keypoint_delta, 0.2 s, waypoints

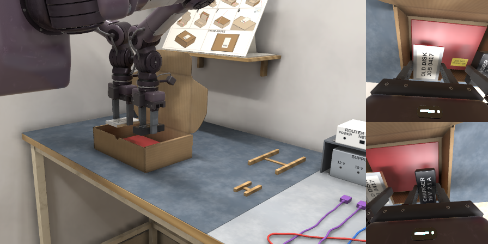R -104 327 1119, 0 100 -1, 69 0 -73, 44. L -199 326 1220, -1 100 -1, 68 0 -73, 69. Base. Camera 1239, 0 26 96, 100 -2 0

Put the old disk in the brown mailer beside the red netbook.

R510533508506499496494500508 L509532509495500507507500494 B500500500
